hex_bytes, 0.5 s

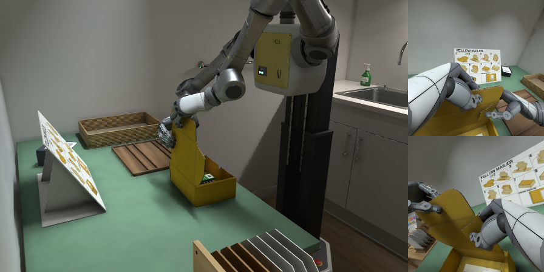R -106 419 1163, 38 42 -82, -89 -6 -45, 3, tips 17 39 132, 24 58 134, 7 58 134, -11 59 132. L -84 324 1120, -33 74 59, 90 6 43, 0, tips 17 -42 133, 24 -55 135, 7 -55 134, -11 -54 131. Base. Camera 1396, 0 33 95, 100 0 0

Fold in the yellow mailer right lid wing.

8037FE803800800800E7080E75082A80F8898257FE86682180085C8107FC7FF7FE800800800FFF800800800800800800800800800800800800800800800
